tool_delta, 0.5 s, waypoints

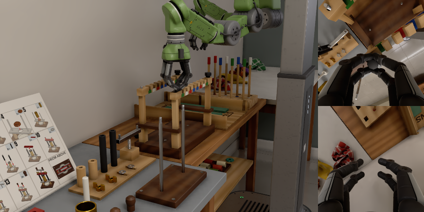R 234 264 2264, -3 100 -2, -90 -4 -44, 33, tips 18 -25 146, 18 25 147, -18 24 146, -18 -25 147. L 54 282 1283, 0 100 1, 93 0 37, 0, tips 19 9 144, 18 -3 141, -18 -5 142, -18 6 143. Base. Camera 1301, 0 26 96, 100 2 0

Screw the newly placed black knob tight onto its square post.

R499500500500500500499t500499500i500500500m500499501r500501500 L500500500500501494500t499491496i500510494m500512493r500488493 B500500500
